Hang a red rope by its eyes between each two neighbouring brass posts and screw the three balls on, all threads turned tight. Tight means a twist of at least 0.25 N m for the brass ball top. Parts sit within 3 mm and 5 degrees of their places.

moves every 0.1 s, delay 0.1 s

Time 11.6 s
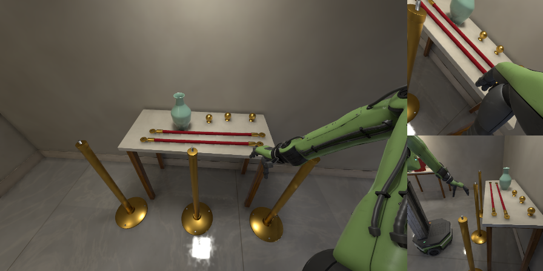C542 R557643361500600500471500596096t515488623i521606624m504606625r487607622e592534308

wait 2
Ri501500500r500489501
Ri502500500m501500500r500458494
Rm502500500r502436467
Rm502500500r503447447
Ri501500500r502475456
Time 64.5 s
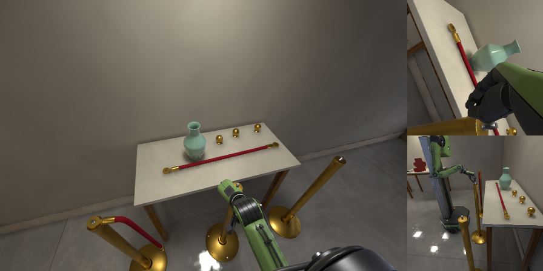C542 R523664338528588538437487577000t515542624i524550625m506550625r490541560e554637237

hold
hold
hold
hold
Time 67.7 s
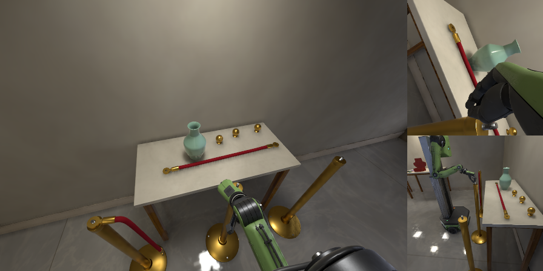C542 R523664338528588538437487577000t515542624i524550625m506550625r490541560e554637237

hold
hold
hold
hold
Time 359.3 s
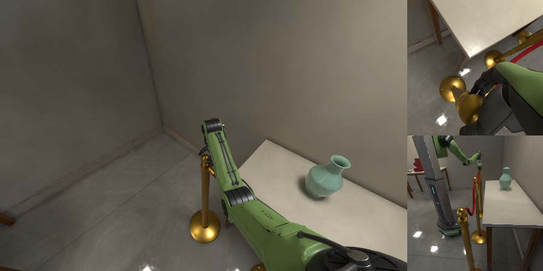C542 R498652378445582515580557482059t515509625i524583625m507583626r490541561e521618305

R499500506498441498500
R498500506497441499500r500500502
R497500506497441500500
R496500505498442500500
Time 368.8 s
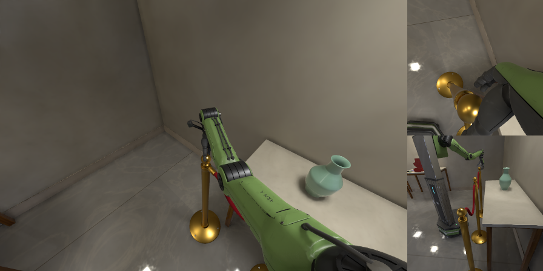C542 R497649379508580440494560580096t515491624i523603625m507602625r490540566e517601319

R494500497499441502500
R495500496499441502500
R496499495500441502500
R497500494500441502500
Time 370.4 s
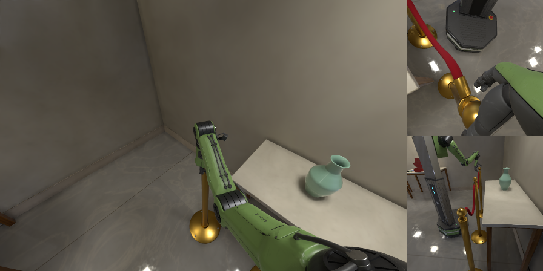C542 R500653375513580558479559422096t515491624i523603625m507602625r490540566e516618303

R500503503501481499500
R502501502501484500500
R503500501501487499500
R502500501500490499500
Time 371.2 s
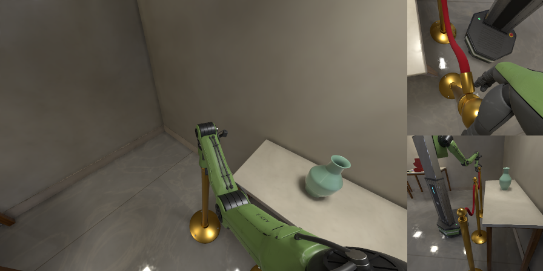C542 R500654376496580560503560420096t515491624i523603625m507602625r490540566e517619303

Ri501499500
R500500500500500500500i501499501
hold
hold
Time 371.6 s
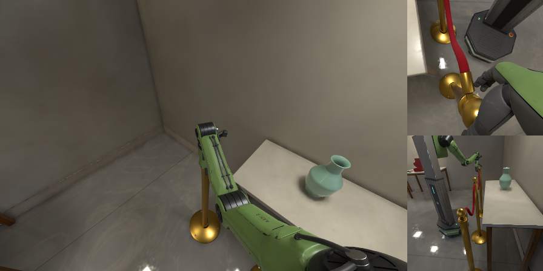C542 R500654376496580560503560420096t515492624i524603625m507602625r490540566e517619303

Ri500498501
R500499500t500505500i500499500m500494500
R499497499t500512500i499500500m500487500
R498493498501500501500t500512500i500502499m500487500
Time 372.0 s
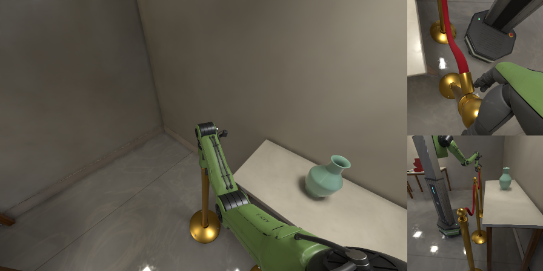C542 R500653376496580560503560420090t515494625i524601626m507599625r490540566e517619303

R499488496505501502500t500505500i500503499m500499500
R499486496506501502500t500504500i500496500m500498500r500500499
R497494501501500501500t500503500i500500499m500497500r500500501
R494503507495499499500i500493499r500500501
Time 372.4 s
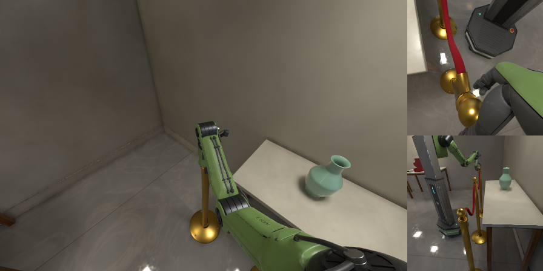C542 R499649375495576564501564424075t515504625i523597627m507592625r490540565e517621301

R495508507494499499500r500500501
R497506503
R500503499i501498499
R500501498500500500500t500507500i500502500m500497500r500500499
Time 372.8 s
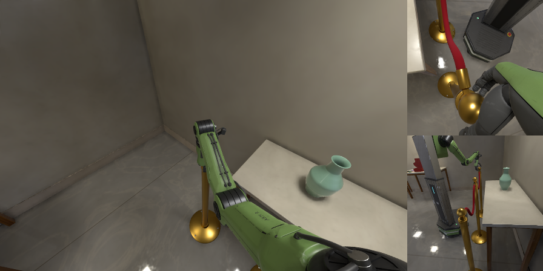C542 R498651377495580560503560420068t515506624i523592626m506588625r490540567e516617303

Rt500501500i500497500m500500501
Rt500504500i500498500m500498500
Rt500497500i500495500m500501500
Rt500499500i501500500m500499500
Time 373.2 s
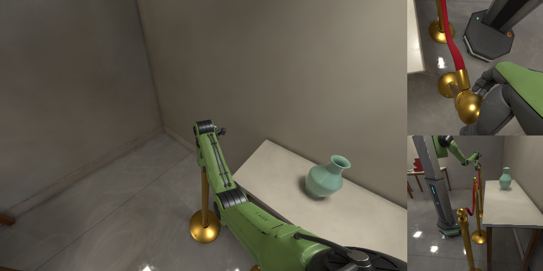C542 R498652377495580560503560420063t515509625i524589626m506586625r490540566e516618303

Rt500504500i500496500m500495500
Rt500504500i500496500
Rt500504500m500495500
Rt500504500i500496500m500495500
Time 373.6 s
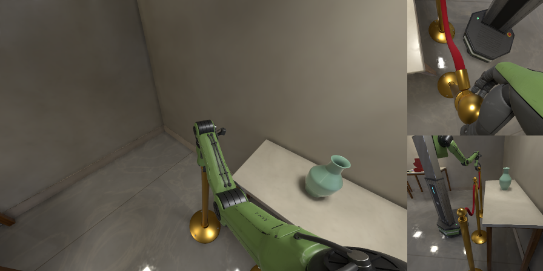C542 R498652377495580560503560420057t515512625i524585626m506582625r490540566e516618304

Ri500496500m500495500
Rt500503500i500496500m500495500
Rt500504500i500495500m500499500
Rt500504500i500495500
Rt500499500i500495500
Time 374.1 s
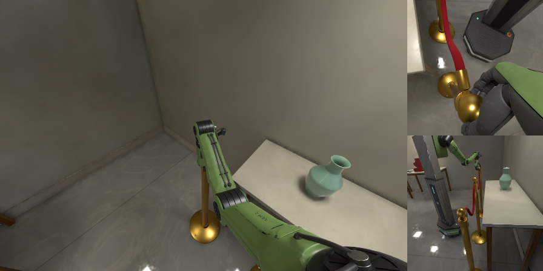C542 R498652377495580560503560420048t515515625i524579626m506578626r490540566e516618304

Ri500494500
Rt500507499i500496499m500495499
Rt501520496i499491498m500490497r500500498
Rt502531492i498485497m499485496r500500497
Rt503532492i498484497m499485496
R499500500500511500500i498483496m499483495r500500497
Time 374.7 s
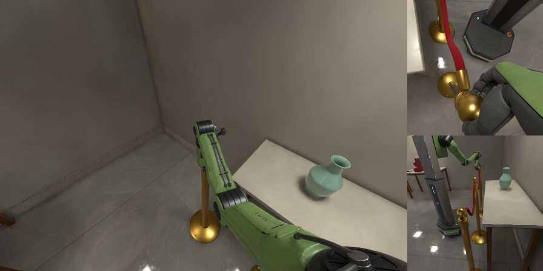C542 R498652377495580560503560420044t515518624i524576625m506577625r490540563e516618303

R497501500499529501500r500500497
R495501501498544501500t504531491
R494501503498552501500m500484495r500500497
R494501504498556500500
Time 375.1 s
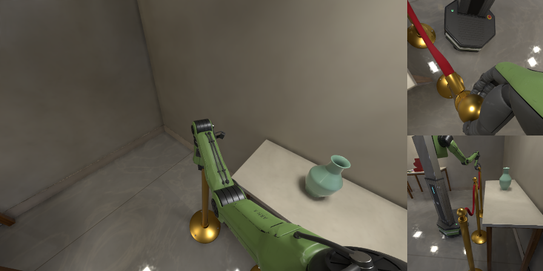C542 R498652377526581553460559429043t514518624i523576625m506576625r490540560e514615306

R494501505497557500500
R495501505498557499500m500483495r500501498
R496501506498557499500
R497501506499557499500
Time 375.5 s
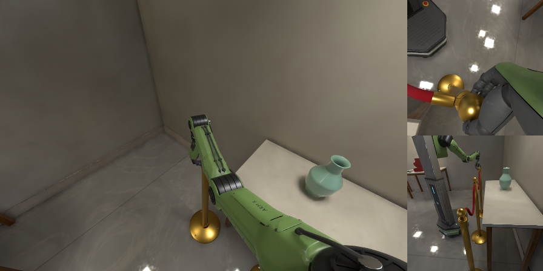C542 R498652378554582521424558471043t514519624i524577625m506577625r490541558e512609311

R498501506499557499500t503530492i498482497r500501499
R499501506500557499500
R501502505500557499500
R502501505501557499500r499501499
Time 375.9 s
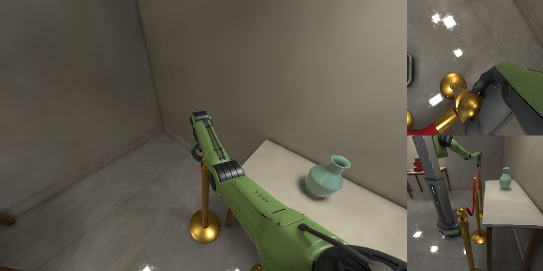C542 R497652378551580469431560541043t511518624i525575626m506576625r490542556e513600318

R504501505501558498500t508531492
R505501505502555499500t513531492
R506500504502550499500t517531492
R505500502502537499500t520531492
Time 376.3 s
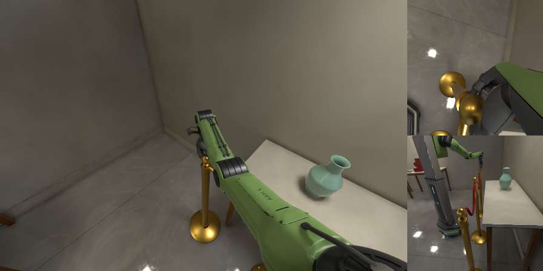C542 R497652378522580444473560575041t503519623i525574626m507576625r489543556e515599319

R503500501501519499500t522531492
hold
Rt521532491i497484496
Rt519532491i497485496m499485495
R500500500t511515498i498493498m499493498
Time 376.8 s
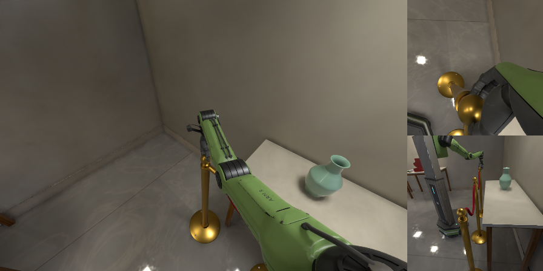C542 R497652379509580441492560580041t505519623i525574626m507575625r489543556e517601319

Rt499500500i500501500m500501500
Rt500498500i500502500m500502500
Rt501497500i500503500m500503500
Rt502497500i500504500m500503500
Rt505492500i500508500m500508500r500499503
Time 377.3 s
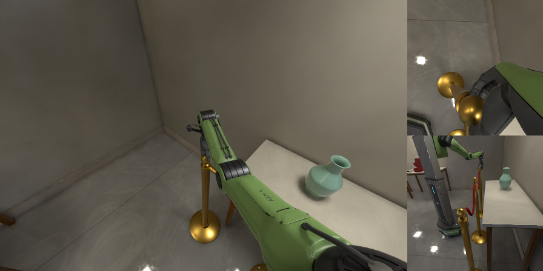C542 R497652379508580441493560580047t504515623i525577625m506578625r489543556e517601318

Rt507488501i500511500m500511500r500499505
Rt507491501i499509500m500508500r501499505
Rt506496501r501499506
Rr500499505
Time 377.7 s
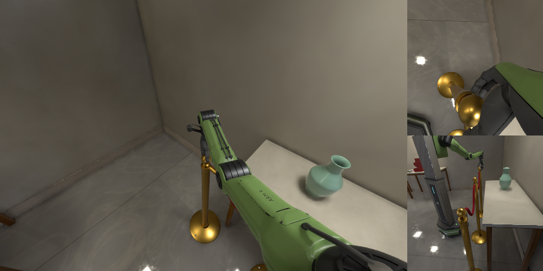C542 R497652379508580441493560580067t511505624i524587625m506588625r489542560e517601318

R500492500r500499504
R500479500t501501500r500499503
R500465500
R500457498
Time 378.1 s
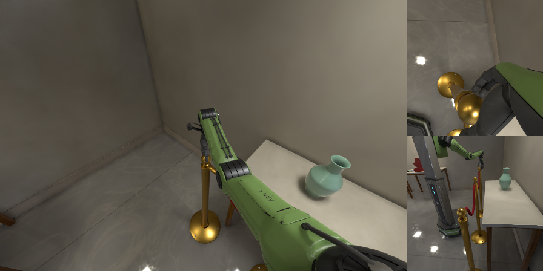C542 R497648379508580441493560580068t514505624i524589625m506588625r490540565e517601318

R501459495504499501500t501500500
R502468491509499502500
R503479488513498503500
R503484489515498503500
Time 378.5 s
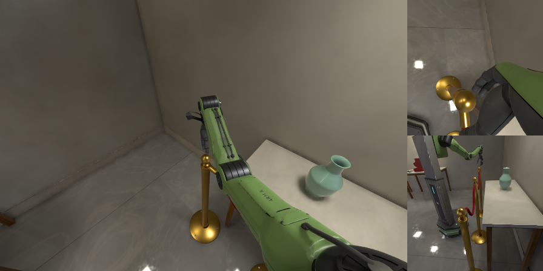C542 R498633377508584447491554584068t515505624i524589625m506588625r490540566e518603317

R503486489516499503500
R503486486516499504500
R504487484514500503500
R504488484512500503500
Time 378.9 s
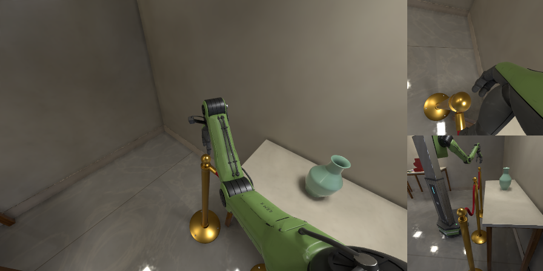C542 R499626372503595470487530594068t515505624i524589625m506588625r490540566e521616307

R503491489508500502500
R501496495
R500499499501500500500
hold
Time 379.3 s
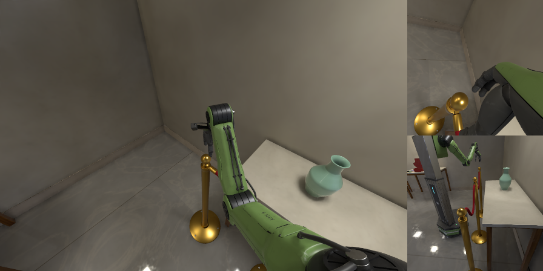C542 R500623369501598480486520597068t515505624i524589625m506588625r490540566e522619304

hold
hold
hold
hold
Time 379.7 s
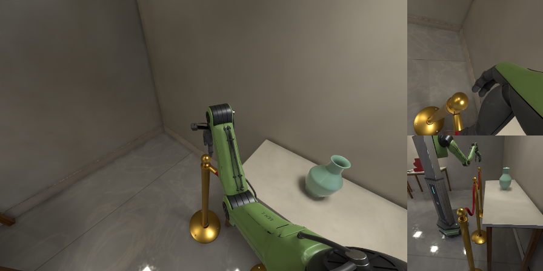C542 R500623369501598480486520597068t515505624i524589625m506588625r490540566e523619304

hold
hold
hold
hold
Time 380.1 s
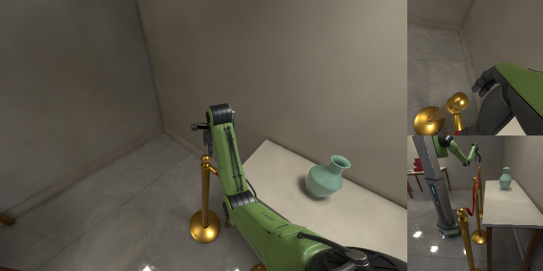C542 R500623369501598480486520597068t515505624i524589625m506588625r490540566e523619304

hold
hold
hold
hold
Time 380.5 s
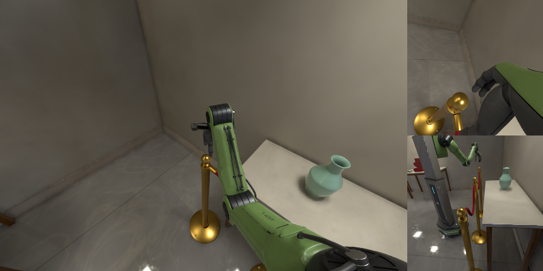C542 R500623369501598480486520597068t515505624i524589625m506588625r490540566e523619304

done
